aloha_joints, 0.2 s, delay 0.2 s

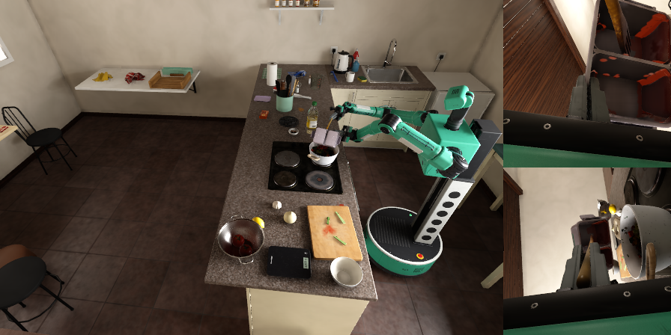R joints 53 52 -43 88 -45 38 24, 736 -251 231, 52 86 -2, 2 -4 -100, 8. L joints 115 -17 -141 83 36 -111 -159, 704 -24 259, 80 47 38, 11 50 -86, 2. Torso joints 634. Base. Camera 834 1633 1305, 21 -73 -65, -97 -25 -3
[2.015, -0.300, -2.459, 1.454, 0.630, -1.938, -2.772, 0.02, 0.931, 0.900, -0.744, 1.530, -0.791, 0.668, 0.423, 0.08, 0.634, 0.000, 0.000, 0.000]

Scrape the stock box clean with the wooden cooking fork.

[2.015, -0.301, -2.460, 1.454, 0.628, -1.939, -2.772, 0.00, 1.093, 0.894, -0.911, 1.576, -0.945, 0.606, 0.605, 0.00, 0.634, 0.000, 0.000, 0.000]
